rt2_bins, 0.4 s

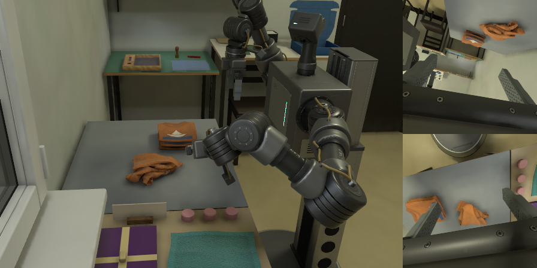R 314 38 344, 0 0 -100, 0 100 0, 110. L 434 316 271, 1 -87 -49, 100 5 -8, 110. Base. Camera 584 1256 770, -12 -89 -43, -99 12 3

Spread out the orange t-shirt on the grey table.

0 128 128 128 128 128 128 0 162 50 104 148 115 73 0 128 128 128
